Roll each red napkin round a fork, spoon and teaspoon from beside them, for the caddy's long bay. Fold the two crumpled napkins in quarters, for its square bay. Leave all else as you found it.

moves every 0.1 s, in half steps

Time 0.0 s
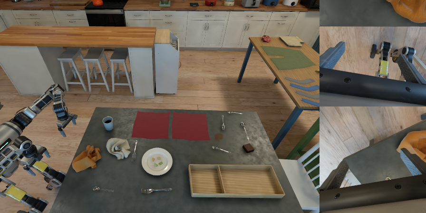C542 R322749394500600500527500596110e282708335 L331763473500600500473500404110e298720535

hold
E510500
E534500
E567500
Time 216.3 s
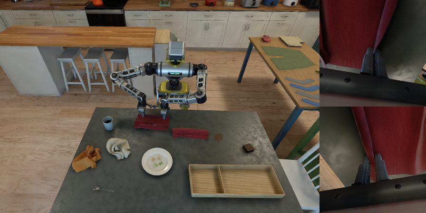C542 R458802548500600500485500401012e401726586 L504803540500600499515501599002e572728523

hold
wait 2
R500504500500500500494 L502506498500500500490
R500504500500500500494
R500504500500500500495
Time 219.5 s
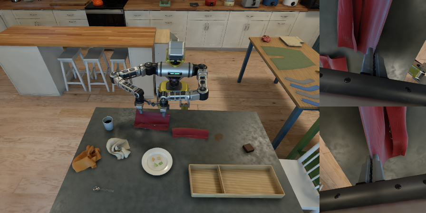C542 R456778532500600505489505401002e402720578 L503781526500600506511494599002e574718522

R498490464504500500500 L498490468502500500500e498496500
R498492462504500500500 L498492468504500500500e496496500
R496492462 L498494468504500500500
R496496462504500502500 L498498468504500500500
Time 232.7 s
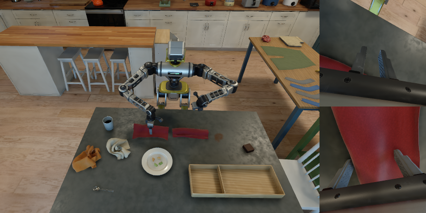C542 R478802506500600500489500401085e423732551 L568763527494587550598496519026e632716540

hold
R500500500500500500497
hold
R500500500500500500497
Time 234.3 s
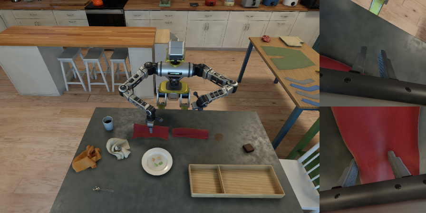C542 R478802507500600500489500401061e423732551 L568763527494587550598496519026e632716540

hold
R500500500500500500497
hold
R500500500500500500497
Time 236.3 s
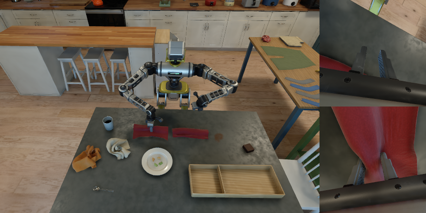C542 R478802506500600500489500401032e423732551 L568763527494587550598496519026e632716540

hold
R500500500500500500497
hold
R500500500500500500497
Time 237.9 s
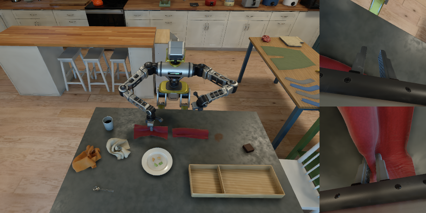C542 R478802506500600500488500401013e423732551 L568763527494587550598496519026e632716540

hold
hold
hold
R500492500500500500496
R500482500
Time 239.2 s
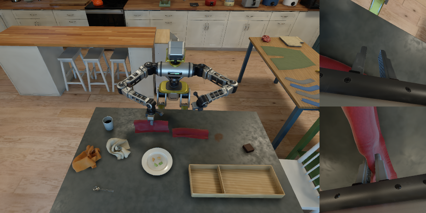C542 R479786509500600500489500401010e421726551 L568763527494587550598496519026e632716540

R503464512
R503462514
R503462512
R503464510
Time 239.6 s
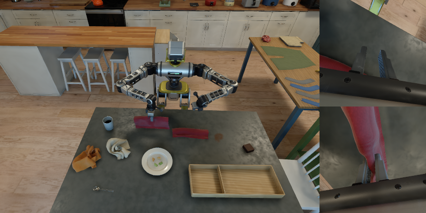C542 R479778512500600500489500401010e419723552 L568763527494587550598496519026e632716540

R502470506
R502478502
hold
R500496500
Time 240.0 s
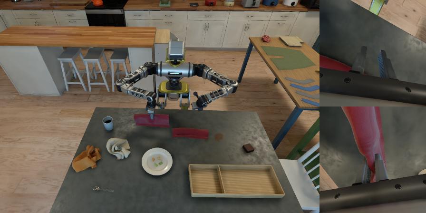C542 R480773513500600500489500401010e419721552 L568763527494587550598496519026e632716540

hold
hold
hold
hold
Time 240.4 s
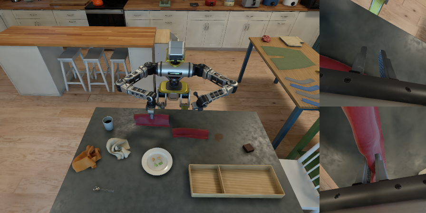C542 R480773513500600500489500401010e419721552 L568763527494587550598496519026e632716540

hold
hold
hold
hold
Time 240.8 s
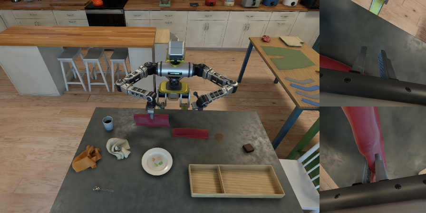C542 R480773513500600500489500401010e419721552 L568763527494587550598496519026e632716540

B500500501
B499500503
B498500505
B497500507
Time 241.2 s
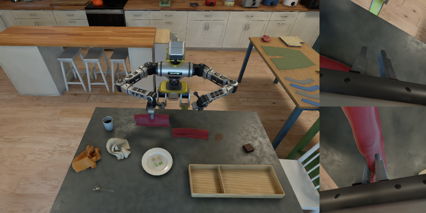C542 R481773513500600500489500401010e420721551 L569763528493587549598496520026e633716541

B496500509
B495500511
B494500513
B494500515
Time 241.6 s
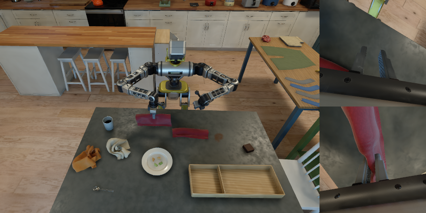C542 R483773513500600500492500400010e422721550 L571763531492587549597496523026e635716546

B493500516
B493500516
B493500516
R500500500 B493500516
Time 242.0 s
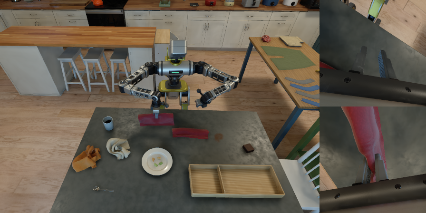C542 R489773514500600500498500400010e426721548 L576763537489587549596496528026e638716555

B493500516
B494500516
B494500515
B494500514
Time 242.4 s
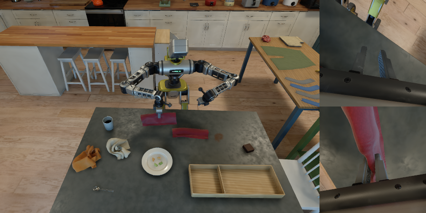C542 R494773515500600500503500400010e429721546 L580763542487587548594496533026e641716563

B495499512
B496499510
B496500508
B497501506
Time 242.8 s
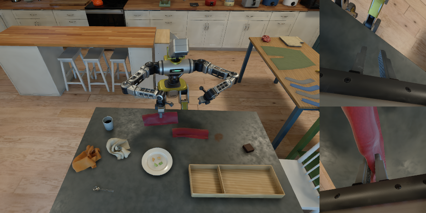C542 R497773516500600500506500400010e431721544 L582763545485587548593496536026e643716569

B498500504
hold
B500500501
B499500503
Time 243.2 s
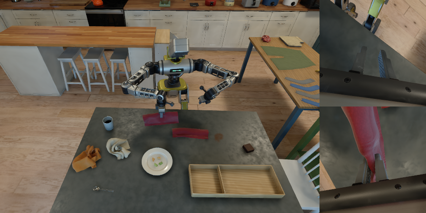C542 R498773517500600500507500400010e432721544 L583763547485587548593496537026e643716570

B498500506
B497500508
B496500510
B495500512
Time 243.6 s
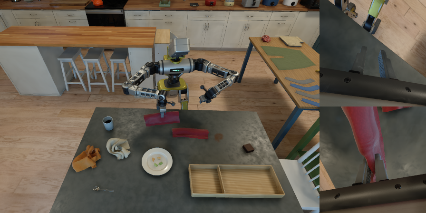C542 R500773517500600500509500400010e433721543 L584763549484587547592496539026e644716574

B494500513
B493500515
B493500516
B493500516
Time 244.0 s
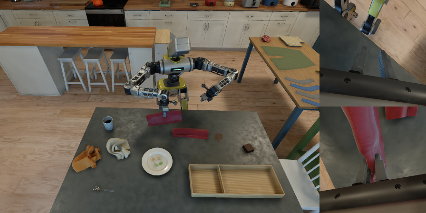C542 R505773519500600500513500401010e437721542 L587763555482587546590496543026e646716582

B493500516
B493500517
B493500517
B494500516
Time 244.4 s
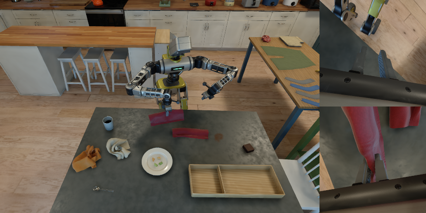C542 R510773521500600500518500402010e441721540 L590763561479587545588496548026e648716592

B494500514
B494500513
B495500512
B496500510
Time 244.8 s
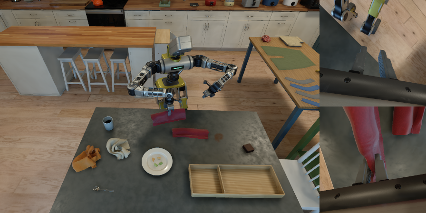C542 R514773523500600500523500403010e444721539 L593763566477587544586496551026e648716599

B497500508
B497500506
hold
B499500501
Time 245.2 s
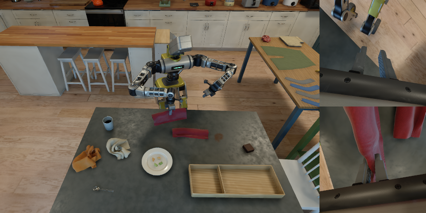C542 R516773524500600500524500403010e445721539 L594763568477587544585496553026e649716602

B500500502
B499500504
B497500506
B496500508
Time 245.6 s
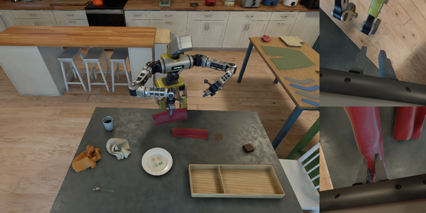C542 R517773524500600500525500403010e446721539 L594763570476587544584496554026e649716604

B496500510
B495500512
B494500514
B493499515
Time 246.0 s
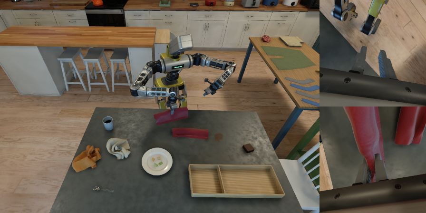C542 R520773526500600500529500404010e449721538 L596763574475587543582496557026e649716611

B493499516
B493500517
B493500517
B493500516
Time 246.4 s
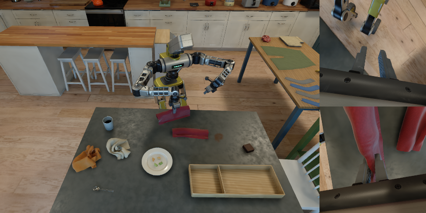C542 R525773529500600500534500406010e453721537 L598763581472587542579496561026e649716620

B494500516
B494500515
B494500513
B495500512
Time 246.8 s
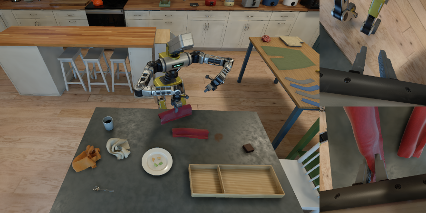C542 R529773531500600500538500407010e457721536 L599763587471587540576496564026e649716628

B496500510
B497500508
B497500506
hold
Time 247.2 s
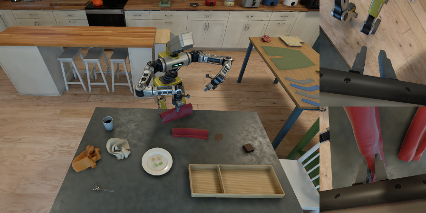C542 R531773533500600500540500409010e459721536 L600763590469587540575496566026e648716633

B499500502
B499500503
B498500506
B496500510
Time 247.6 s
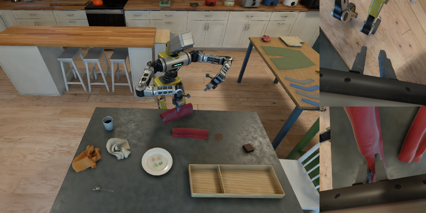C542 R532773534500600500541500409010e460721536 L600763592469587539574496567026e648716635

B494500513
B493500515
B494500515
B494500514
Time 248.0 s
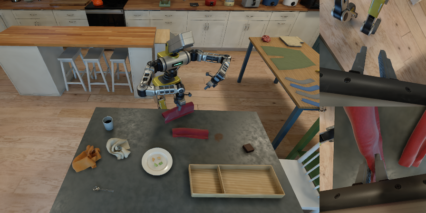C542 R535773536500600500545500411010e463721536 L601763598467587538571496570026e647716643

B495500512
B496500509
hold
hold
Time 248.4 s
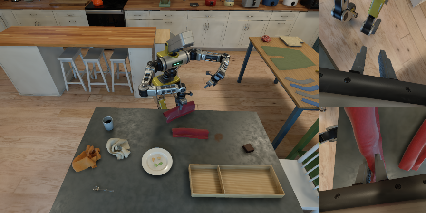C542 R537773538500600500548500412010e466721536 L602763601466587537569496572026e647716648

hold
hold
hold
hold
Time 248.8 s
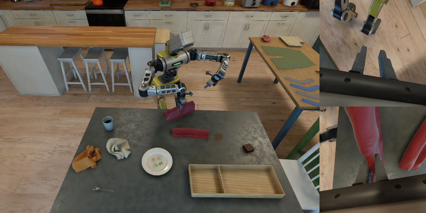C542 R537773538500600500548500412010e465721536 L602763601466587537569496572026e647716648

hold
hold
hold
B500500501
B502500506
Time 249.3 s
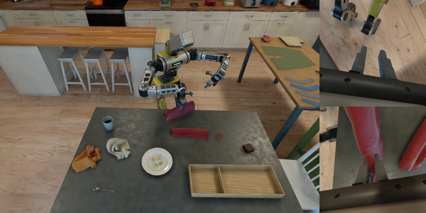C542 R537773538500600500548500412010e466721536 L602763601466587537569496572026e647716648

B506500515
B510500525
R503500499 B513500535
L502500501 B517501543
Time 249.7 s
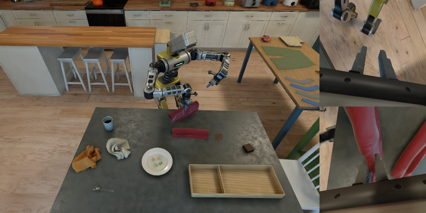C542 R550773536500600500555500417010e476721529 L608763604463587534562496578026e648716653

B520501551
B523501558
B526502565
R501498501 B528502570
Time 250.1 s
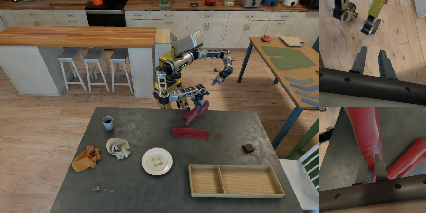C542 R576773535500600500570500428010e503721515 L621763613458587526547496588026e651716668

L501502501 B529502574
B530502577
B531502578
B531502579
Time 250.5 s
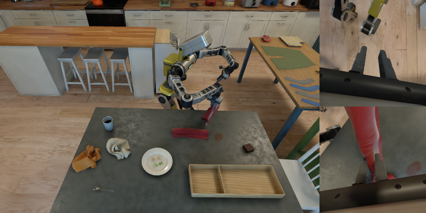C542 R610773541500600500585500447010e543721504 L635763627453587516525496597026e651716688

R500500500 B531502578
B530502576
B528502572
B527502568
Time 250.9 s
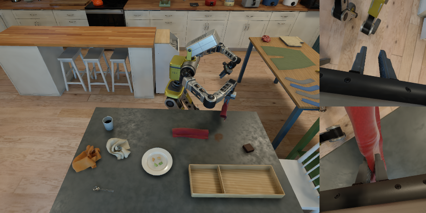C542 R640773554500600500595500468010e585721503 L644763644450587504502496600026e646716707

B525502563
B522501556
B519501548
B515501540
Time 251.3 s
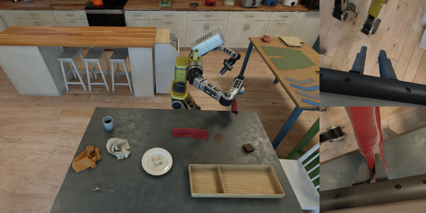C542 R659773568500600500599500484010e615721508 L649763657450587496485496599026e640716720

B512501531
R498498498 L500498498 B508500521
B505500512
hold
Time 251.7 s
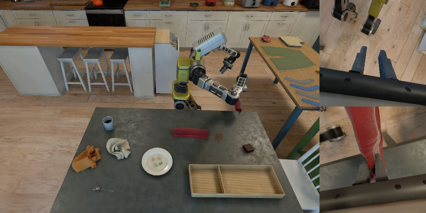C542 R665773573500600500599500489010e627721512 L650763661450587493480496598026e637716725

hold
hold
hold
R500500500
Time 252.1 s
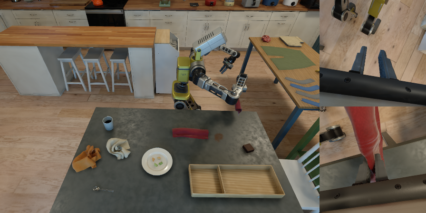C542 R665773573500600500599500489010e627721512 L650763661451587493480496598026e637716725

hold
hold
hold
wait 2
B501500500
